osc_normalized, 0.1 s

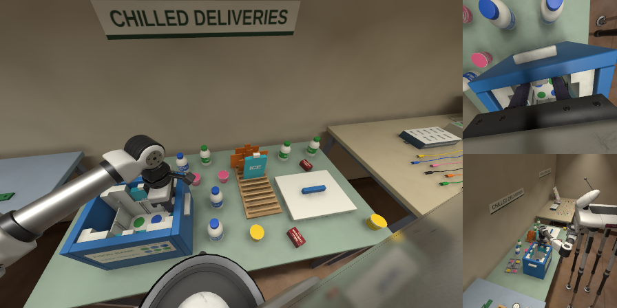R 555 49 196, 0 0 -100, -97 24 0, 43. Base. Camera 246 -32 659, 66 -28 -70, -39 -92 0

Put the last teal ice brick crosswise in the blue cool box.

[0.000, 0.000, 0.031, 0.000, 0.000, 0.000, 0.23, 0.000, 0.000, 0.000]
